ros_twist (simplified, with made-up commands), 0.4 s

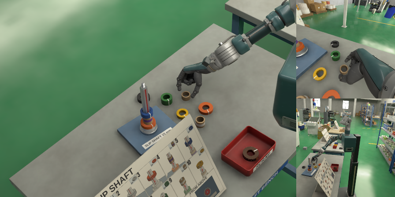R 508 -175 37, 9 50 -86, 98 -20 -1, 30, tips 15 15 124, 15 77 125, 6 44 74, -9 40 66, -21 39 59. Base. Camera -86 976 1396, 38 -57 -73, -87 -48 -8

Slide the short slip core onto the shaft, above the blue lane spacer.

twist: {linear: {x: 0.000, y: 0.000, z: -0.040}, angular: {x: 0.00, y: 0.00, z: 0.00}}
gripper: {position: 0.003}
thumb: {thumb_x: 0.000, thumb_y: 0.034, thumb_z: 0.000}
index: {index_x: 0.000, index_y: -0.032, index_z: 0.000}
middle: {middle_x: 0.000, middle_y: 0.000, middle_z: 0.000}
ring: {ring_x: 0.000, ring_y: 0.000, ring_z: 0.000}
little: {little_x: 0.000, little_y: 0.000, little_z: 0.000}
cmd_vel: {linear: {x: 0.000, y: 0.000}, angular: {z: 0.000}}
